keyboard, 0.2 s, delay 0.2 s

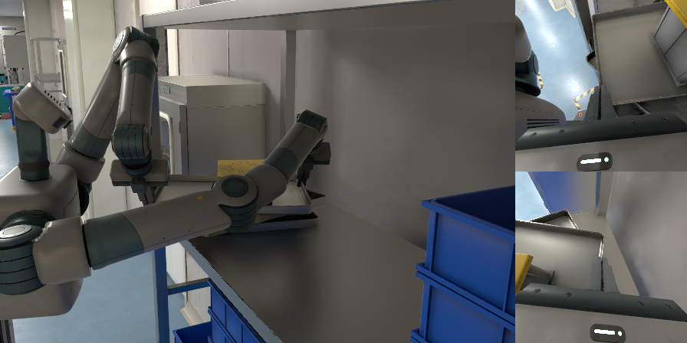R 132 406 1464, -3 75 66, 100 0 3, 3. L -278 405 1243, -3 76 65, 100 0 4, 3. Camera 479, 0 25 97, 100 0 0

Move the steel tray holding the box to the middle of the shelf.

R> d2 r10 x3 L> d2 r9 x3
